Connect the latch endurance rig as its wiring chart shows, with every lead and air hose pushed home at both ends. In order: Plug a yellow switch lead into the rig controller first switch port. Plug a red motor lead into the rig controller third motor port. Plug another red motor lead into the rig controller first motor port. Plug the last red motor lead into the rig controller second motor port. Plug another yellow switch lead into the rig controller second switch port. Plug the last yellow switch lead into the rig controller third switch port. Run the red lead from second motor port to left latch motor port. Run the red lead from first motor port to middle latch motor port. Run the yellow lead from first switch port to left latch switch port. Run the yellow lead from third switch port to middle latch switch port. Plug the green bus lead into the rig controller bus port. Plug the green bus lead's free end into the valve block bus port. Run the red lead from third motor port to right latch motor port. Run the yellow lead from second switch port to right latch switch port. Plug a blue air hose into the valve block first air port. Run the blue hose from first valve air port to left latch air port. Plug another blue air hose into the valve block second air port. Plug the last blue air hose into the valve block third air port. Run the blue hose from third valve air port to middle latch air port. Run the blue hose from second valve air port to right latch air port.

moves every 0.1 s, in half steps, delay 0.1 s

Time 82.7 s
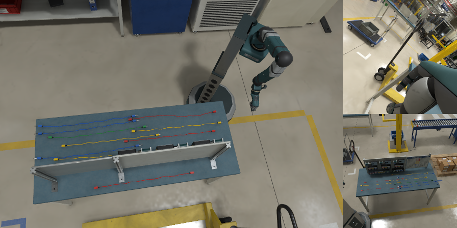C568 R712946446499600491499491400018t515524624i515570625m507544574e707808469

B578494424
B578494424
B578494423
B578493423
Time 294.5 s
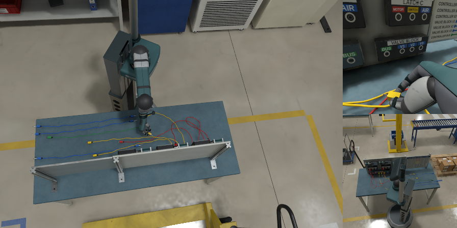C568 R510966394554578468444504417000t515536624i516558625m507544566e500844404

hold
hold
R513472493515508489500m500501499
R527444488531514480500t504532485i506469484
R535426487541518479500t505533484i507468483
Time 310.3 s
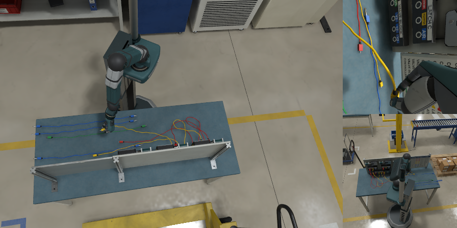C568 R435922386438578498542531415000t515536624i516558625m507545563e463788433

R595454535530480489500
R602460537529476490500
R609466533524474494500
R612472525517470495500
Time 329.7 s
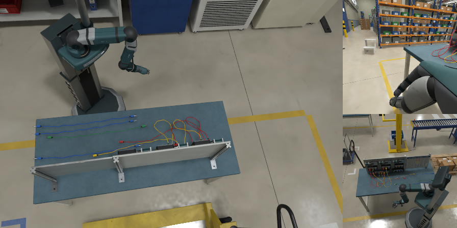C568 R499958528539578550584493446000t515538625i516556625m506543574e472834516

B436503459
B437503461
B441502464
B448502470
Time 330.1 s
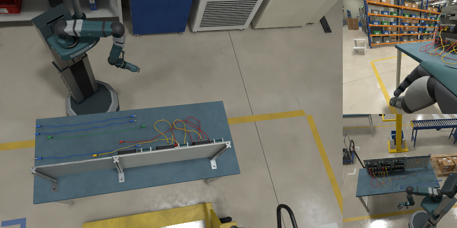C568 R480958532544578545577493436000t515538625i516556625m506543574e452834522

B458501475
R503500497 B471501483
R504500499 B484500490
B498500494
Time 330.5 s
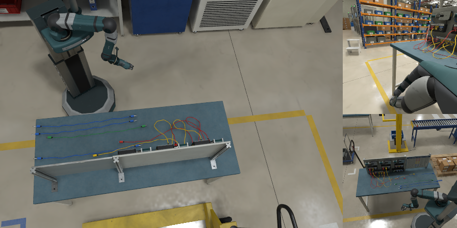C568 R469957536548578542572493431000t515538625i516556625m506543574e439834529

B510500491
B522500480
R502502496 B534499468
B544499458
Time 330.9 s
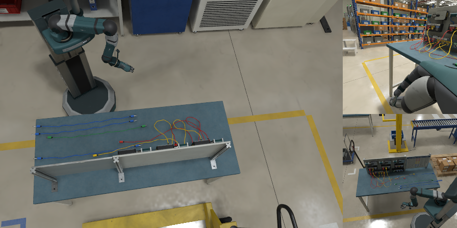C568 R472957527549578540570493429000t515538625i516556625m506543574e440834524

B553498450
R500500497 B559497443
B564497439
B567496438
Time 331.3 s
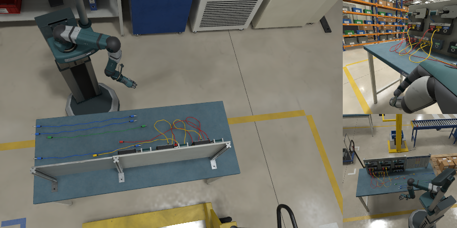C568 R480958488554578532558493419000t515538625i516556625m506543574e447834493

B569496436
B566496438
B562497443
B557497447
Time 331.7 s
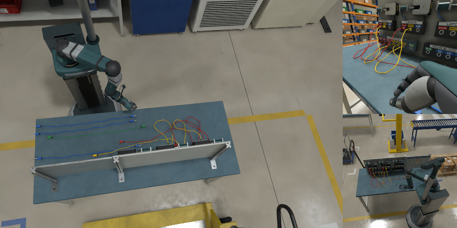C568 R481958440559578521542493409000t515538625i516556625m506543574e450834451

B550498454
B541498462
B530499472
R498498504 B519499483
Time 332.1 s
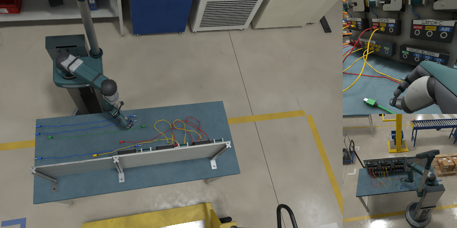C568 R477958406562578514530493405000t515538625i516556625m506543574e447834419

R500498506
hold
hold
hold
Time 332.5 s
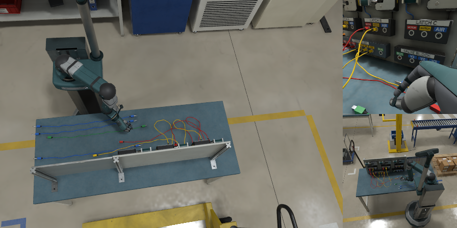C568 R476958402562578512528493404000t515538625i516556625m506543574e446834413

hold
R506500497
R511500500
R510500499
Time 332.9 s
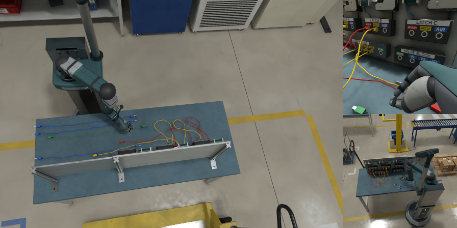C568 R477958402562577513528493404000t515538625i516556625m506543574e446834413

R504500499500500500500
hold
hold
B499500501
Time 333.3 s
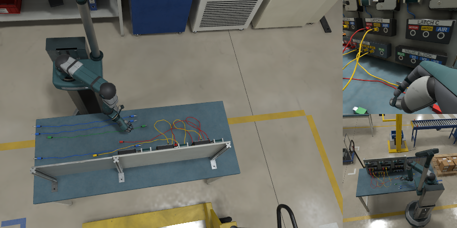C568 R478958402562577513529493404000t515538625i516556625m506543574e446834413

B492500511
B478499528
B464499544
B454498552
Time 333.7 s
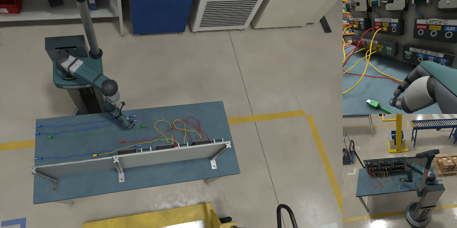C568 R482958413561577517534494406000t515538625i516556625m506543574e448834420

R497498506 B450498558
R499500499500500500500 B453498555
B464499544
B477500528
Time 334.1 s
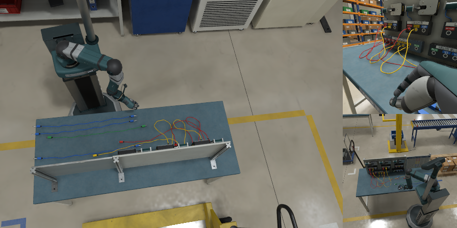C568 R486958452557577526549493413000t515538625i516556625m506543574e452834452

R500502494 B493500514
B506500517
B515500534
B521501553
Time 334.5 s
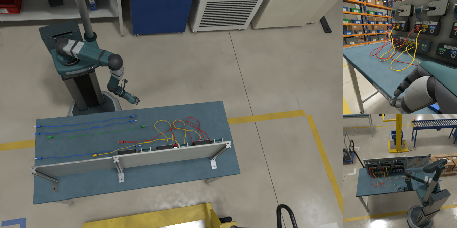C568 R487958459556577529554493416000t515538625i516556625m506543574e453834461

R501500504 B525502564
B526502565
B523501556
B518501543
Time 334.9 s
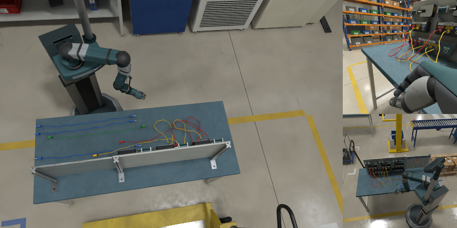C568 R498958472550577539568493427000t515538625i516556625m506543574e464834468

R499498501 B511501525
hold
R499498499
hold
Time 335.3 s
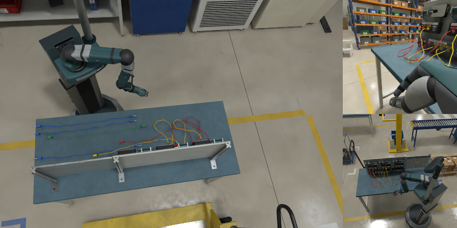C568 R502958477547578542572493431000t515538625i516556625m506543574e469834472

hold
hold
hold
hold
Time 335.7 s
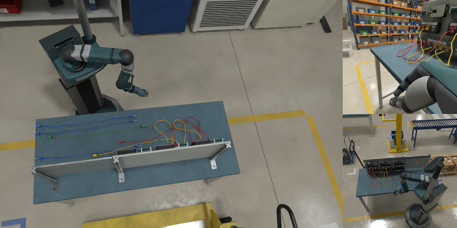C568 R502958477547578542572493431000t515538625i516556625m506543574e469834471

R493502463500510500500t500499500i500501500
R486506426500518500500t500497500i500503500
R480508401500524500500
R478508390500528500500t500496500i499504500
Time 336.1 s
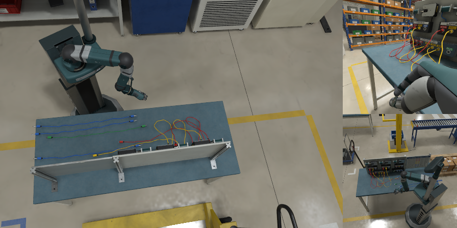C568 R500958467551578537566493425000t515536625i516558625m506543574e468835466

R478508387500528500500t500497500
R476508386500528500500t500496500i499504500
R477508383500528500500
R477508383500528500500t500496500i500505500
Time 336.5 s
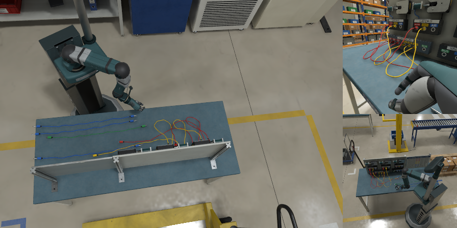C568 R496960443558577527549493413006t515532625i515561625m506544574e464836449

R478508384500526500500
R478508387499526501500t500496500i500504500
R479508394497522500500
R481506411499518501500
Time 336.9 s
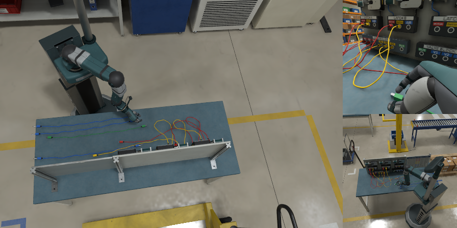C568 R492962420561577515532493405012t515528625i516566625m506544574e456837435

R485502446500512500500
hold
R496500496
hold
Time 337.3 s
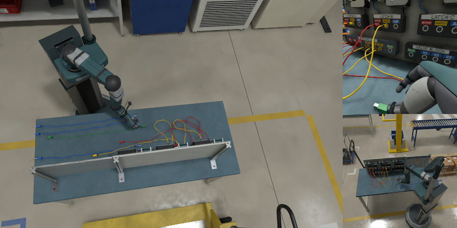C568 R490962410563577511525493403013t515527625i515567625m506544574e452838428

R501504499t501501500
R515522502500498500500
R531542504500494500500t500502500
R537550504499494501500t500501500i500499500
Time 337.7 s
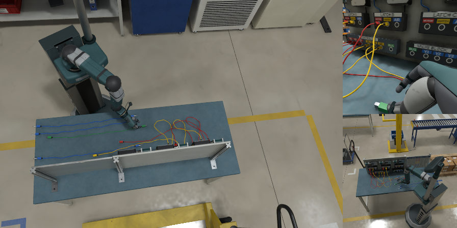C568 R492966411562577511526493404013t515527625i515567625m506544574e452840428

R534550504500494500500
R521542502500496500500
R510534499
R505520487500502500500
